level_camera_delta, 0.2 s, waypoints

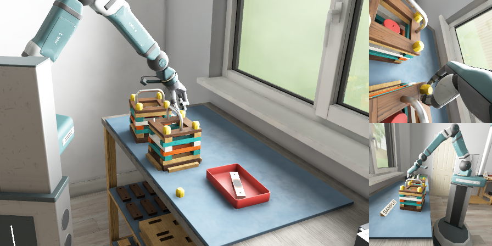R 5 538 1410, 23 94 -26, 48 12 87, 15, tips 15 25 124, 16 66 125, 7 44 71. Base. Camera 714, 1 38 92, 100 -3 0

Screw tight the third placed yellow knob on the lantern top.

R500500500501502501499t499499501i499498501m500500503 B500500500
